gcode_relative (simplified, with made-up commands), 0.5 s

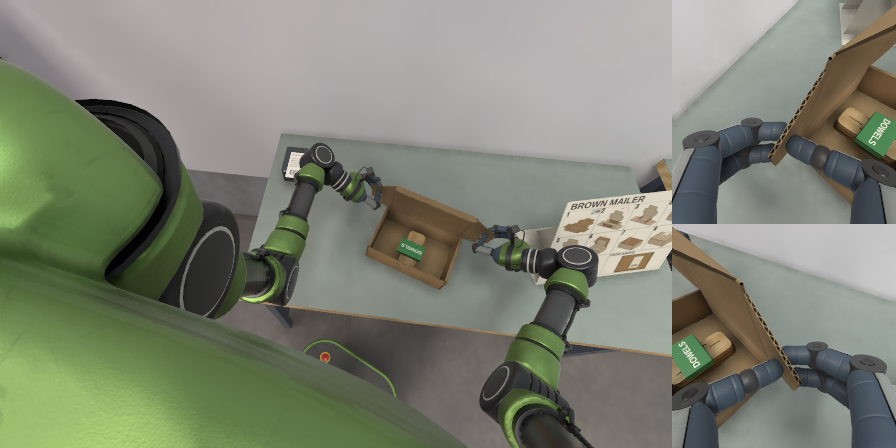R 635 -119 181, 56 58 -59, 78 -60 16, 1, tips 0 -9 127, 12 5 129, -12 13 130. L 608 203 180, 66 -47 -58, -66 -73 -16, 1, tips 0 10 126, 12 -4 129, -12 -12 130. Base. Camera 89 34 969, 39 25 -89, 53 -85 0

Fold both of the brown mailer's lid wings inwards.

T1 G91 G1 X-27.2 Y13.4 Z-5.1 A5.3 B7.2 C-4.5 S0.0
T1 M100 (thumb) 0.0 1.3 0.4
T1 M100 (index) 0.0 -3.5 -2.4
T1 M100 (middle) 0.0 -1.9 -1.2
T2 G91 G1 X-25.4 Y-17.7 Z-4.0 A-6.2 B6.5 C3.9 S0.0
T2 M100 (thumb) 0.0 -1.8 -0.4
T2 M100 (index) 0.0 3.6 -1.5
T2 M100 (middle) 0.0 3.1 -0.9
